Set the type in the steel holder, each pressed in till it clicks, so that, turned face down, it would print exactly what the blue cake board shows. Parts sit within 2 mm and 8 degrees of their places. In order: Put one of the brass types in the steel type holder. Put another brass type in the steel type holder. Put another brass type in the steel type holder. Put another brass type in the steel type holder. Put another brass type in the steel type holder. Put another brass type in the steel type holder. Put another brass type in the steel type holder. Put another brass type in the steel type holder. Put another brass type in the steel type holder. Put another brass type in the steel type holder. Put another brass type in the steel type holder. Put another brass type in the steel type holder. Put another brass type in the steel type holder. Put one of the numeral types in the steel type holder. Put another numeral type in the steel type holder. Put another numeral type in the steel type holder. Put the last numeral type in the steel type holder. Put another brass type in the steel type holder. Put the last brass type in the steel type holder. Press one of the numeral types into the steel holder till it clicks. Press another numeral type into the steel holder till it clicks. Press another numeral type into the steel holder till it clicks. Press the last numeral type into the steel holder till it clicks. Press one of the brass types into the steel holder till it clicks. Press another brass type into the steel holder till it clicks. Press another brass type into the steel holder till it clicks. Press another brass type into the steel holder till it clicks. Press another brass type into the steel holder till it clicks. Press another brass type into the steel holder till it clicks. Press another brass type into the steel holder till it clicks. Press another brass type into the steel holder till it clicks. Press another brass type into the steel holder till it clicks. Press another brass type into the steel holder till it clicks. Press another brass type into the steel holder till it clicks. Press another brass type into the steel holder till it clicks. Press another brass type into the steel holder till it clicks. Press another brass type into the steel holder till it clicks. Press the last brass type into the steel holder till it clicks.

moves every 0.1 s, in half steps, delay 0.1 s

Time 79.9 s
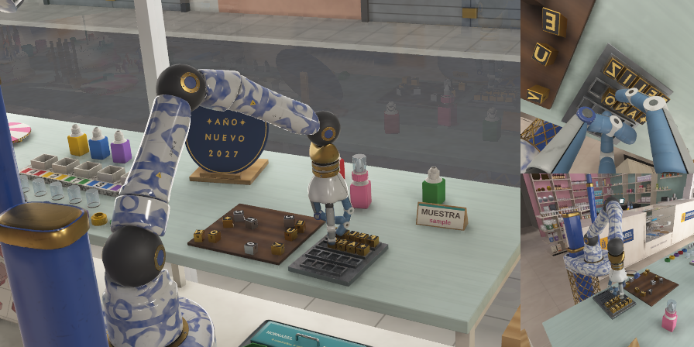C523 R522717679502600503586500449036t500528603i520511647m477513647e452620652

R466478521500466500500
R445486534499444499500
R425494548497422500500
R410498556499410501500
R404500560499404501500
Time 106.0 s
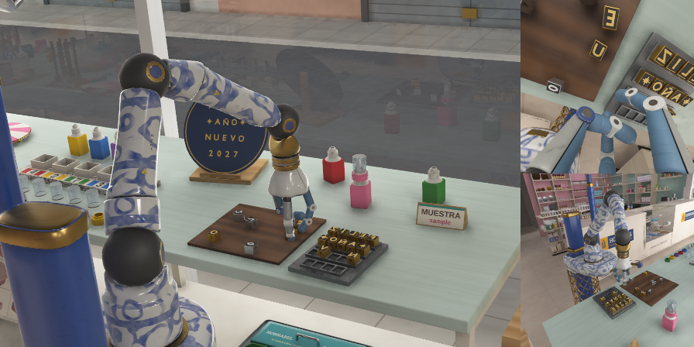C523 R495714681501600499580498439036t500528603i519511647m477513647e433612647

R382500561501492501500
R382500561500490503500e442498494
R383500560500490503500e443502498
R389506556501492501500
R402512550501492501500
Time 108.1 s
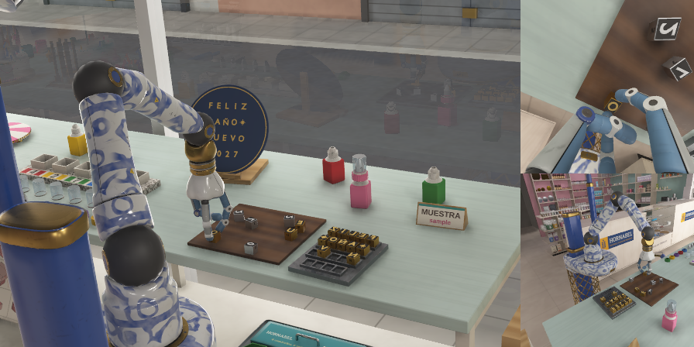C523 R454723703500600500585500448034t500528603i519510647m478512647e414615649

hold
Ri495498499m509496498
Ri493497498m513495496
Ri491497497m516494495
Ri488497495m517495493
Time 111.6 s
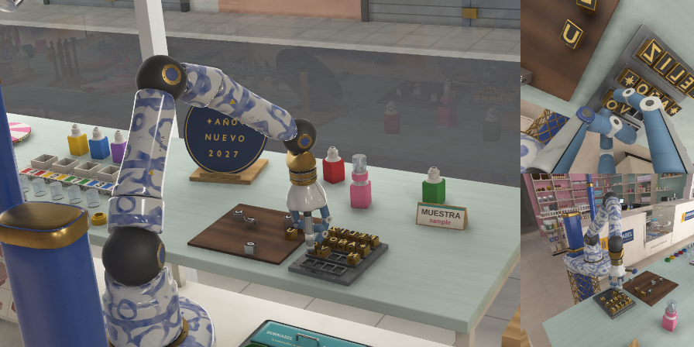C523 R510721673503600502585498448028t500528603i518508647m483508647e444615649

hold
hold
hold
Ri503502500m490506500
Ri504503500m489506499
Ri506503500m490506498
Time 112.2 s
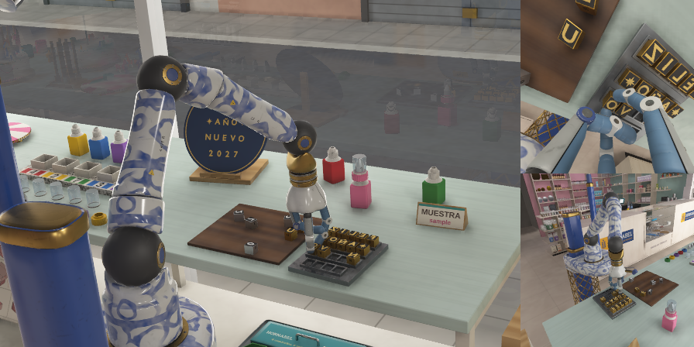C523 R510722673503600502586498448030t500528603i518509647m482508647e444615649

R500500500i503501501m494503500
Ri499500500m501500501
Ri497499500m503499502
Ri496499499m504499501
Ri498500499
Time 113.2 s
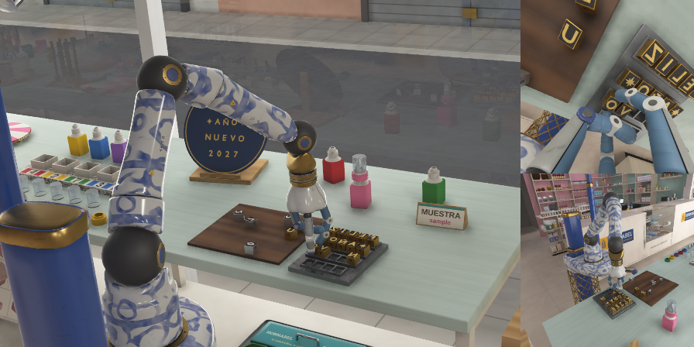C523 R510722673503600502586498448035t500528603i519511647m476513647e444615649

hold
R500486500
R500474500
R497470503501494501500
R496472510501484501500i501500500
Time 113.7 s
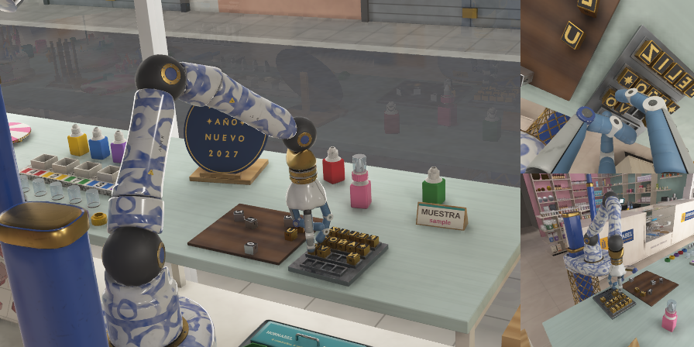C523 R510718673503600502586498449036t500528603i519511647m476513647e444613647

R493478526500462500500
R488488543499438501500
R484496558499414501500e508510509
R481498566499398501500
R480500571499394499500
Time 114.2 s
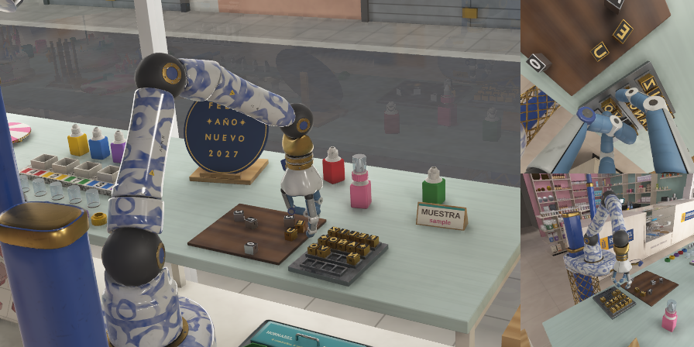C523 R508714682501600502600499490036t500528603i520511647m476513647e444613647

R480500571500394500500
R479500572499392501500
R479500572499394501500
R480506568500400500500
R482512559501410499500
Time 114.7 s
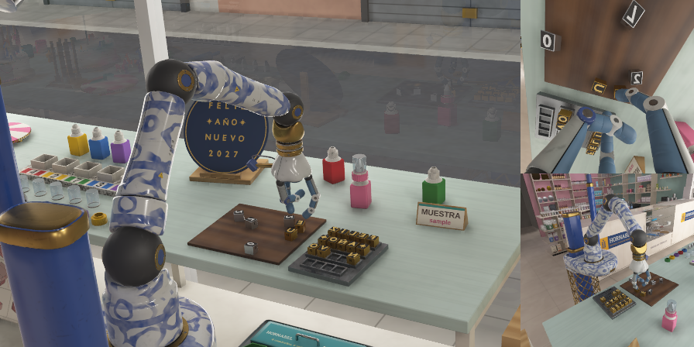C523 R502715703499600500556500583036t500528603i520511647m477513647e450619652

R488514543501434499500
R493514526501458499500
R497510513500480500500
hold
hold
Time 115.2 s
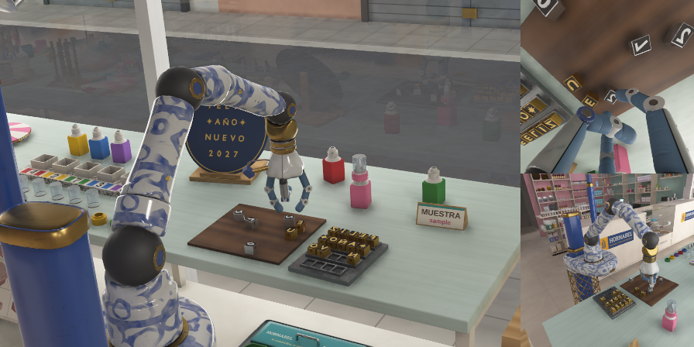C523 R500718711500600500515500599036t500528603i520511647m477513647e452623655

hold
R497510497
R497522495500502500500
R498526496
R500522497
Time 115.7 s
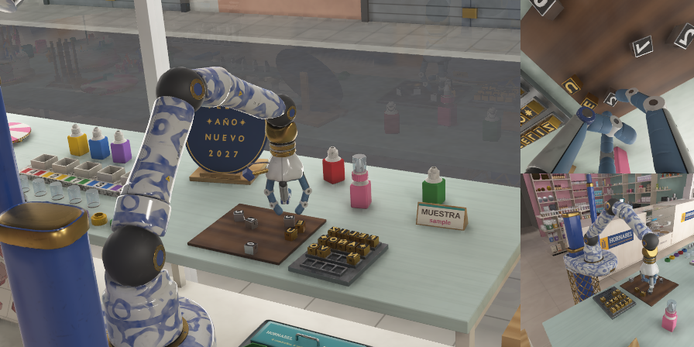C523 R499721711500600500516500599036t500528603i520511647m477513647e452624655

R500514500
hold
hold
hold
Ri495498500m509496500
hold
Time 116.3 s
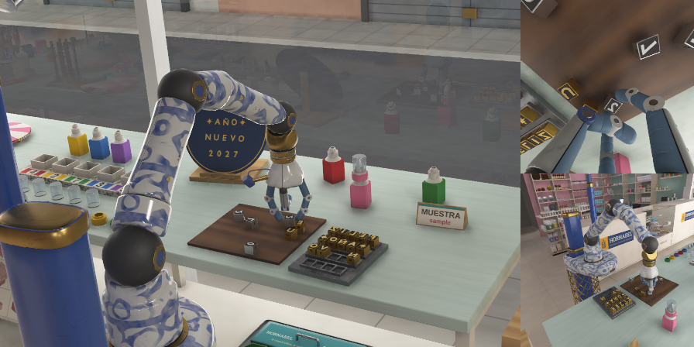C523 R499723711500600500516500599036t500528603i520511647m477513647e453624656

hold
Ri495498499m508496498
Ri492497497m511495496
Ri489496496m513494495
Ri486496494m515495493
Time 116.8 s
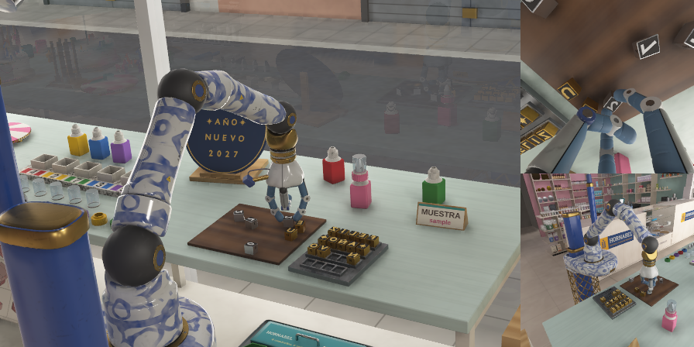C523 R499723711500600500516500599029t500528603i518509648m483508648e453624656

Ri483497493m516497493
Ri481498492m518499492
hold
hold
R500480500
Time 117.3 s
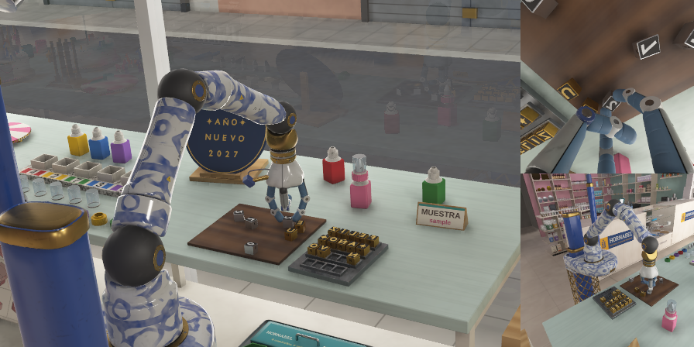C523 R499723711500600500516500599028t500528603i518508647m484507647e453624656

R501462499
R502454494500504500500
R505456486500514500500e488482487
R512466465500534500500e486478482
R523476440500558500500
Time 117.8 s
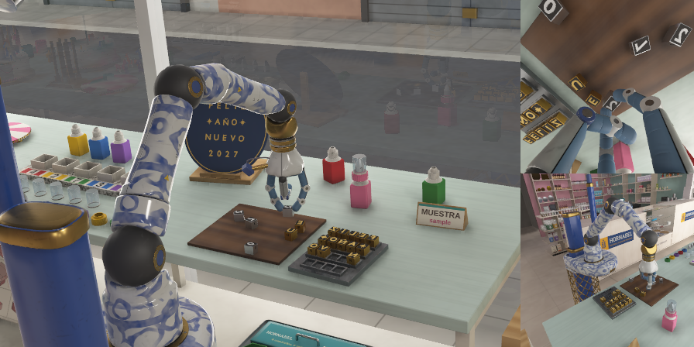C523 R500714708500600500523500597028t500528603i518508647m484507647e450619652

R534488413500582500500
R542496395500598500500
R544498387500606500500
R544498387497608500500
R544498387497608500500
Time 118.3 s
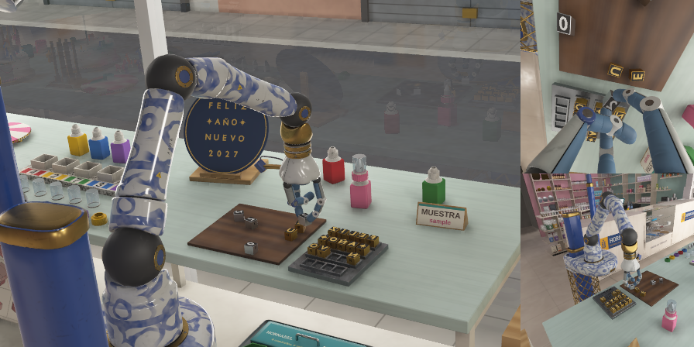C523 R510712683500600501587499549028t500528603i518508647m484507647e449612643

R544500387499608501500e502492489
R542502393499602501500
R538502406497590500500
R527504430499566499500
R517504456499542499500
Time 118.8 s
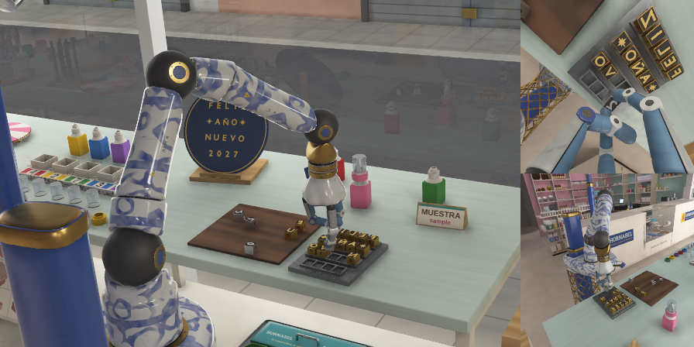C523 R520712656499600500592501461028t500528603i518508647m484507647e451611640

R507502480499520499500
hold
hold
hold
R499520501499500499500
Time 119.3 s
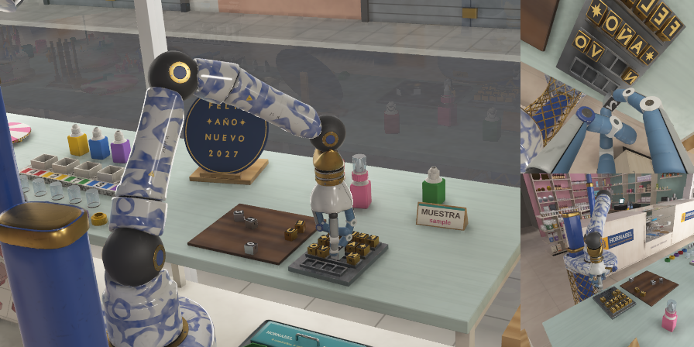C523 R521713652500600500586500449028t500528603i518508647m484507647e451611641

R499538501498500496500
R499536501
R500526500
R500518500
R500514500
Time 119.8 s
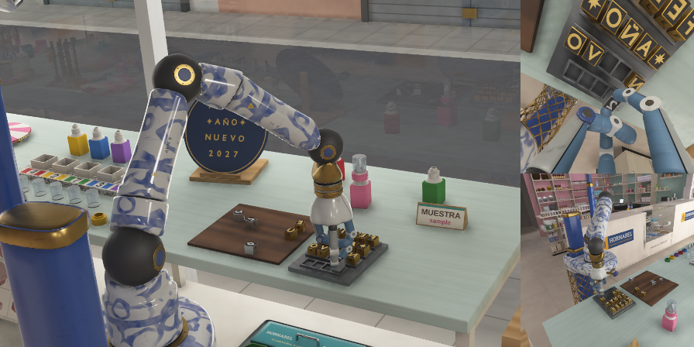C523 R521721652502600499586498449028t500528603i518508647m484507647e453614643

hold
hold
hold
hold
Ri503502500m490506500
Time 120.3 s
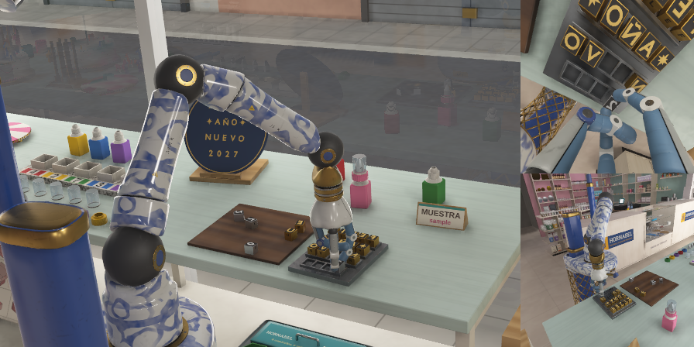C523 R521722652502600499586498450028t500528603i518508647m484507647e453614644

Ri504503500m489506499
Ri506503500m490506498
R500500500i503501500m494503500
Ri499500500m500500501
Ri497499500m503499501
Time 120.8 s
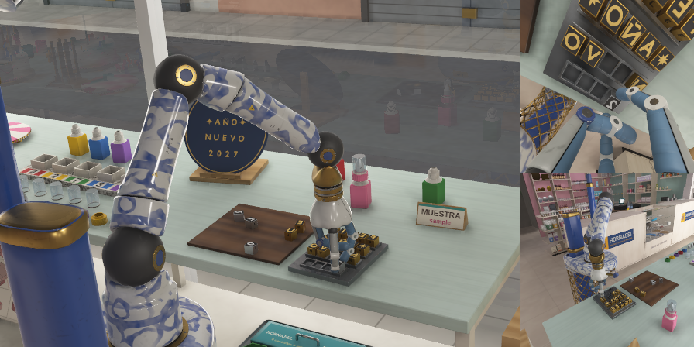C523 R521722652502600499586498450039t500528603i522510647m473513646e453614644

Ri495498501m504498501
Ri498500500m503499500
Rm502500500
Ri501502498
Ri501503498
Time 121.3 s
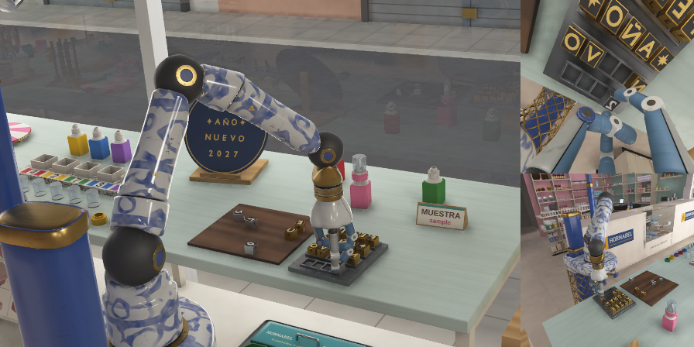C523 R521722652502600499586498450035t500528603i519510647m477512647e453614644

Ri501501499
hold
R500498500i500499501
R500486500m500501500
R500474500
R495470503500494500500i499500500
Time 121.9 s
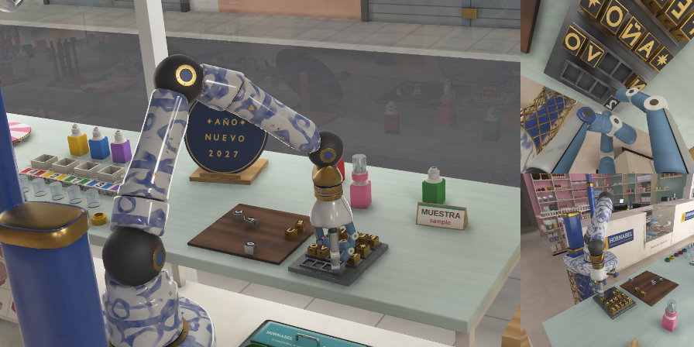C523 R521720652502600499586498450036t500528603i520511647m477513647e452613643

R484472510500484500500
R459480525500462500500
R434486541500438500500
R414494555499418501500
R399498566500402503500
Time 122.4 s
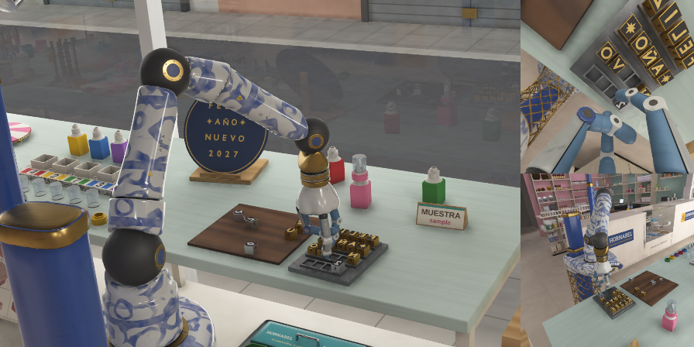C523 R511715659502600500598498482035t500528603i520511647m477513647e444607636

R392500570500396503500
R391500569499394501500
R398506564499402501500
R407512559497412503500
R432514544500434503500
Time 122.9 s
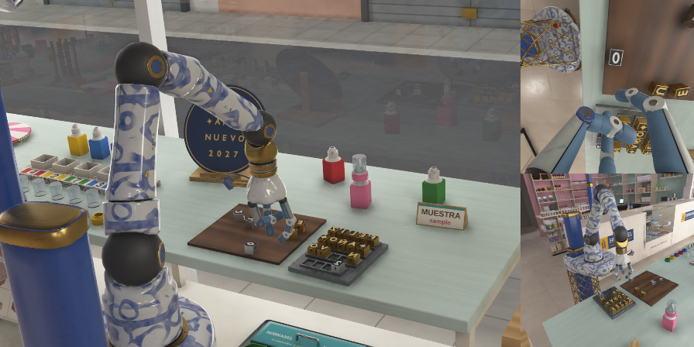C523 R484716676501600500573499568035t500528603i520511647m477513647e437603632

R461514526500460503500
R482508511501480501500
R495502503
hold
hold
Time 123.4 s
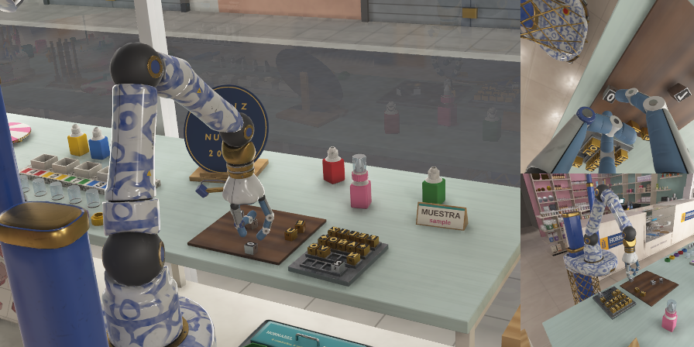C523 R476718681500600500552499585036t500528603i520511647m477513647e436604633

hold
hold
R497512497500502500500e495506512
R496526496
R497528497
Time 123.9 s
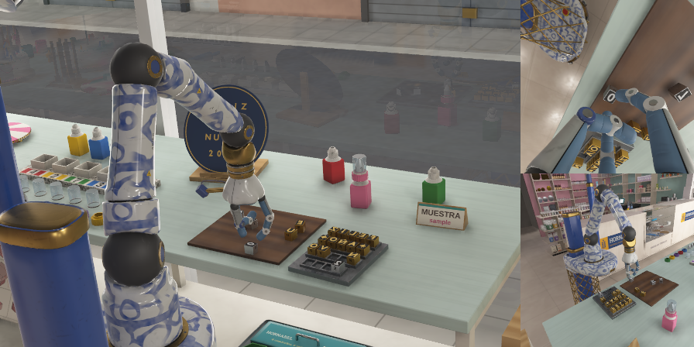C523 R475719681500600500553500585036t500528603i520511647m477513647e435604635

R500522497
R501512499
R500504500
hold
hold
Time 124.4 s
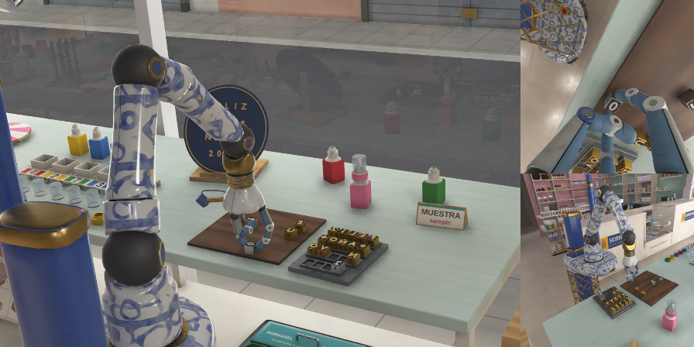C523 R475723681500600500554500584035t500528603i520511647m477513647e436605636

Ri495498500m508496500
hold
hold
Ri495497499m508496498
Ri492496498m511495497
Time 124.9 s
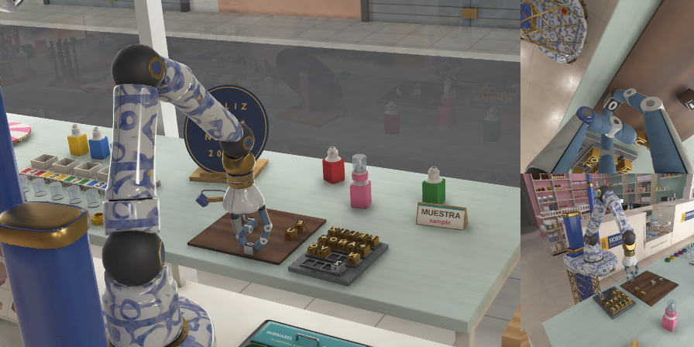C523 R475723681500600501553499584030t500528603i518509648m481510648e436605636

Ri489496496m514494495
Ri487497495m516494493
Ri484498493m517496492
Ri482500491m518498491
hold
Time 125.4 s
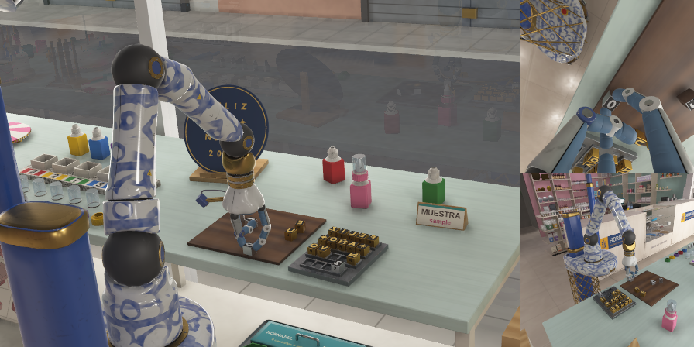C523 R475723681500600500554499584028t500528603i518507647m483507647e436605636

hold
hold
R500480500
R500462500
R505454497500496500500
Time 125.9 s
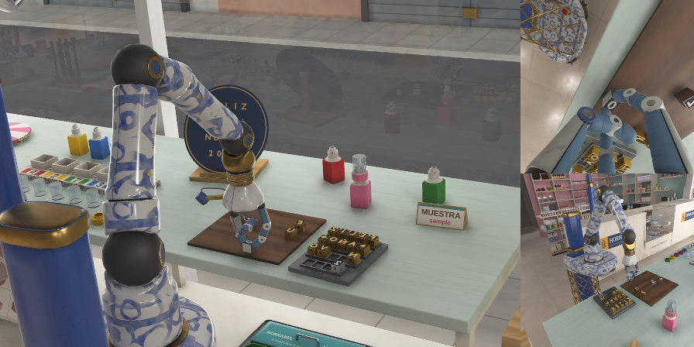C523 R475721681500600500553500585028t500528603i518509647m483507647e436605635

R514456491499488501500
R534464480499464501500
R560478465500440500500
R586490451501414499500
R601496440499396499500
